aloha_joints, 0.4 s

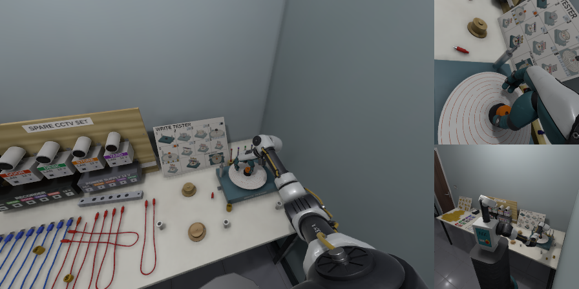R joints 28 36 72 60 -78 -51, 523 -432 108, 1 -1 -100, 77 64 0, 54, tips 15 9 125, 24 77 126, 7 77 125, -10 40 66, -21 39 60. Torso joints 423. Base. Camera 69 -46 738, 70 -35 -62, -45 -89 0
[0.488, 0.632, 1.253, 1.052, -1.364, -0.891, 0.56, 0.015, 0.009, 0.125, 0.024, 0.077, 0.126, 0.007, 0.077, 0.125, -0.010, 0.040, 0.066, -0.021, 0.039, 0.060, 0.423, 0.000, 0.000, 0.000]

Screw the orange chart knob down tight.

[0.636, 0.579, 1.045, 0.997, -1.364, -0.996, 0.43, 0.016, 0.022, 0.124, 0.024, 0.077, 0.125, 0.007, 0.078, 0.125, -0.010, 0.040, 0.066, -0.022, 0.039, 0.060, 0.423, 0.000, 0.000, 0.001]
